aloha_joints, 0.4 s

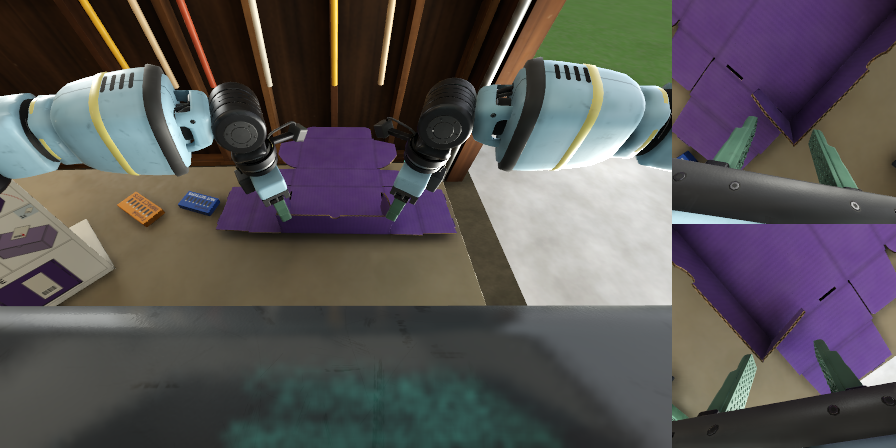R joints 108 36 -101 106 88 -73 7, 463 -130 979, 7 11 -99, 89 -46 1, 67. L joints 104 34 -98 105 85 -76 9, 463 118 974, 8 -9 -99, -89 -45 -3, 60. Torso joints 488. Base. Head 0 56. Camera 124 0 1399, 56 0 -83, 0 -100 0
[1.819, 0.596, -1.709, 1.837, 1.482, -1.328, 0.149, 0.55, 1.879, 0.635, -1.771, 1.850, 1.540, -1.269, 0.125, 0.61, 0.488, 0.000, 0.000, 0.000, -0.001, 0.977]

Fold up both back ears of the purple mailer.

[1.783, 0.457, -1.694, 1.390, 1.568, -1.408, 0.491, 0.88, 1.843, 0.484, -1.778, 1.398, 1.658, -1.343, 0.470, 1.00, 0.488, 0.000, 0.000, 0.000, 0.000, 0.977]
